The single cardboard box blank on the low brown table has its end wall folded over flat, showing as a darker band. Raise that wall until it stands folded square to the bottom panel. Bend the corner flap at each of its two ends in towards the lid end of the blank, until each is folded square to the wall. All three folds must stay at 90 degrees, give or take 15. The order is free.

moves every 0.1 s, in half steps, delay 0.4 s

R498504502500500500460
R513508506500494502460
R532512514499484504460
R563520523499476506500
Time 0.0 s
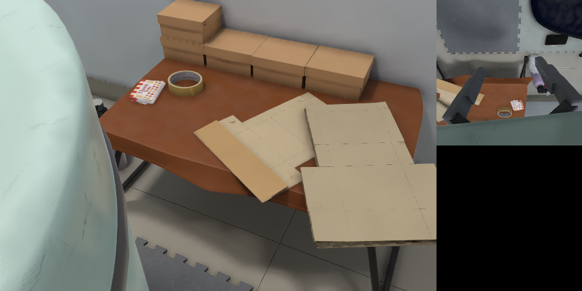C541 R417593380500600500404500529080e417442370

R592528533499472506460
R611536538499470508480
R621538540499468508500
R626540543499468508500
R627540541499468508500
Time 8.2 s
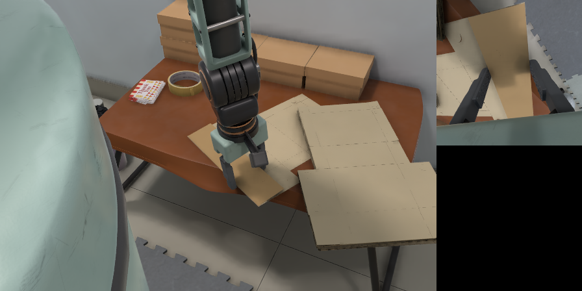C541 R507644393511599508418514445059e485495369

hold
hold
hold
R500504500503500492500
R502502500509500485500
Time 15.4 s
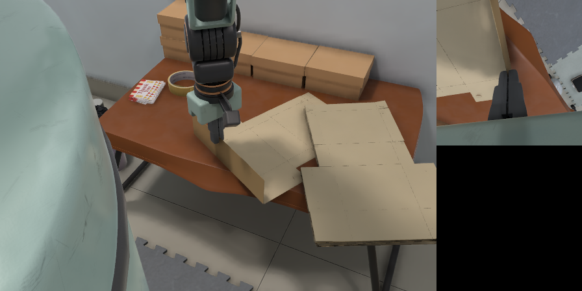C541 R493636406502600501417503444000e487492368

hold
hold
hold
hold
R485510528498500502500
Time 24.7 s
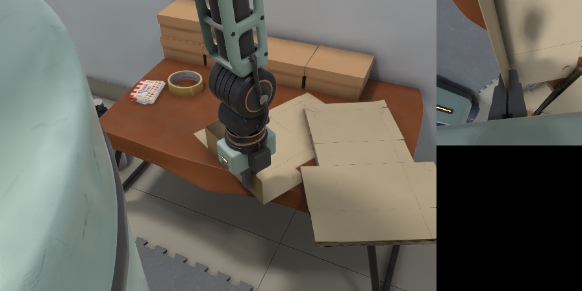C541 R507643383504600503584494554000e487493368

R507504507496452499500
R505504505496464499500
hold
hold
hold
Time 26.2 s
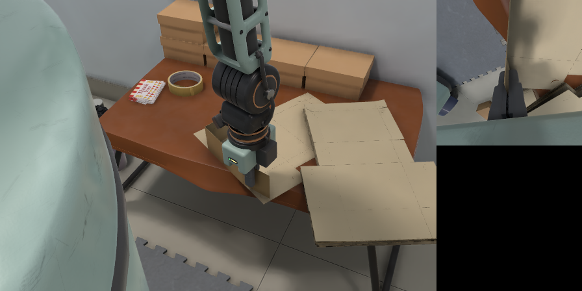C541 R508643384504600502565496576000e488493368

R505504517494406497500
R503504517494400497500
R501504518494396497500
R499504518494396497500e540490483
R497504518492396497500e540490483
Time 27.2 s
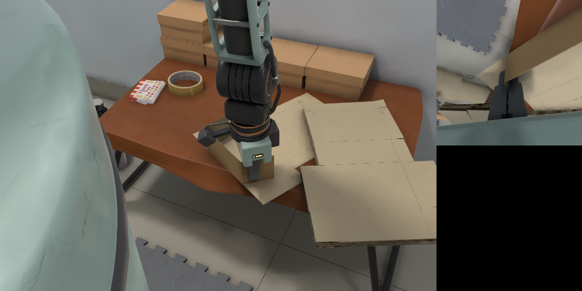C541 R509643389504600503475499597000e490494367

hold
R500504502
hold
hold
hold
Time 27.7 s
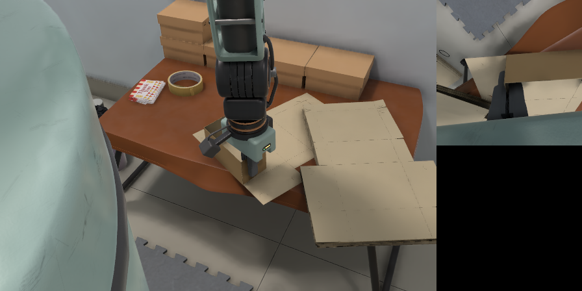C541 R508643391505600502435501576009e491494366

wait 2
R498486500498500500510
R498466500
R498438500
R498420500
R498406500
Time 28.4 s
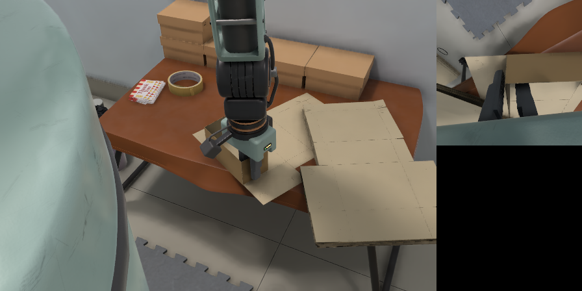C541 R508643391504600502433501574014e491494366

R498402500500500500524
R498414500
R498432500
R498460500
R500480500
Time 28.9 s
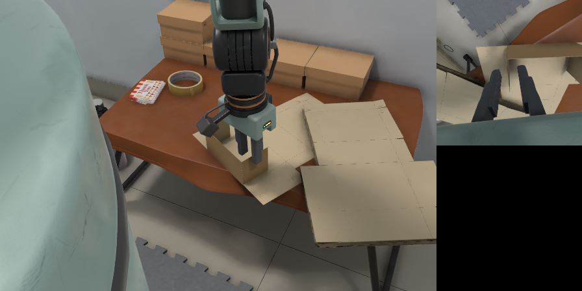C541 R508629390505600502433502574028e491482369

hold
hold
hold
hold
hold
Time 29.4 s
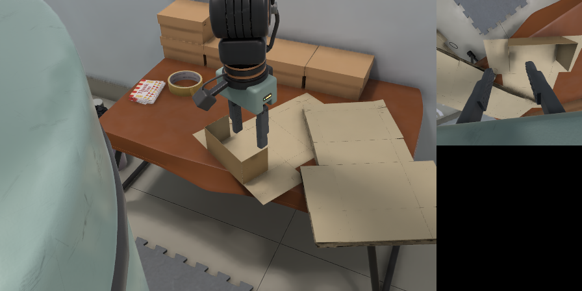C541 R508618390505600502433501574048e491468369

hold
hold
hold
hold
hold
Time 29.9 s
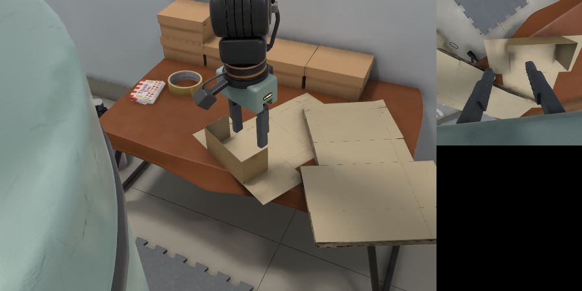C541 R508617390505600502433501574048e491468369

hold
hold
hold
hold
hold
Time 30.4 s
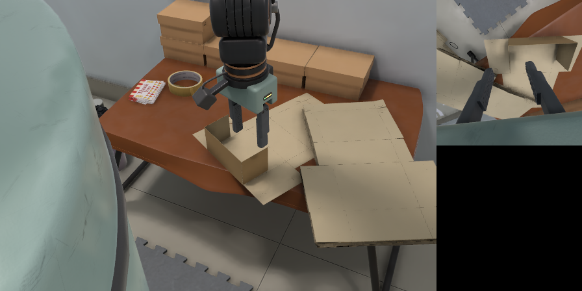C541 R508617390505600502433501574048e491468369

done
